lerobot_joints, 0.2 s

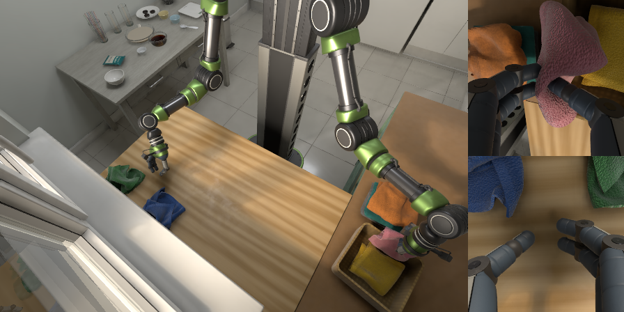R joints 12 9 84 45 -80 64, 618 -239 870, 47 0 -88, 2 -100 1, 23, tips 0 -21 145, 12 20 146, -12 20 146. L joints 58 33 70 17 -95 116, 371 717 963, -36 5 -93, 92 -13 -36, 5, tips 0 9 142, 12 -13 145, -12 -13 146. Torso joints 708. Base. Camera 820 407 1833, -40 -35 -85, -57 82 -7
{"right_j1.pos": 11.7, "right_j2.pos": 9.1, "right_j3.pos": 84.2, "right_j4.pos": 45.2, "right_j5.pos": -79.9, "right_j6.pos": 63.9, "right_grip.pos": 19, "right_thumb_x.pos": 0.0, "right_thumb_y.pos": -20.8, "right_thumb_z.pos": 145.1, "right_index_x.pos": 11.5, "right_index_y.pos": 19.6, "right_index_z.pos": 146.1, "right_middle_x.pos": -11.5, "right_middle_y.pos": 19.7, "right_middle_z.pos": 146.2, "left_j1.pos": 58.3, "left_j2.pos": 33.2, "left_j3.pos": 69.9, "left_j4.pos": 17.2, "left_j5.pos": -95.0, "left_j6.pos": 116.4, "left_grip.pos": 4, "left_thumb_x.pos": 0.0, "left_thumb_y.pos": 9.5, "left_thumb_z.pos": 142.0, "left_index_x.pos": 11.5, "left_index_y.pos": -12.6, "left_index_z.pos": 145.1, "left_middle_x.pos": -11.5, "left_middle_y.pos": -13.1, "left_middle_z.pos": 145.6, "t1.pos": 708.4, "forward.pos": 0.0, "left.pos": 0.0, "turn_left.pos": 0.0}

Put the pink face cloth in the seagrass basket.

{"right_j1.pos": 11.7, "right_j2.pos": 9.2, "right_j3.pos": 84.2, "right_j4.pos": 45.2, "right_j5.pos": -79.9, "right_j6.pos": 63.9, "right_grip.pos": 19, "right_thumb_x.pos": 0.0, "right_thumb_y.pos": -21.1, "right_thumb_z.pos": 145.1, "right_index_x.pos": 11.5, "right_index_y.pos": 19.6, "right_index_z.pos": 146.2, "right_middle_x.pos": -11.5, "right_middle_y.pos": 20.0, "right_middle_z.pos": 146.2, "left_j1.pos": 58.2, "left_j2.pos": 33.2, "left_j3.pos": 68.9, "left_j4.pos": 16.8, "left_j5.pos": -94.1, "left_j6.pos": 116.2, "left_grip.pos": 0, "left_thumb_x.pos": 0.0, "left_thumb_y.pos": -5.3, "left_thumb_z.pos": 134.9, "left_index_x.pos": 11.5, "left_index_y.pos": 0.5, "left_index_z.pos": 139.4, "left_middle_x.pos": -11.5, "left_middle_y.pos": 0.5, "left_middle_z.pos": 140.0, "t1.pos": 708.4, "forward.pos": 0.0, "left.pos": 0.0, "turn_left.pos": 0.0}
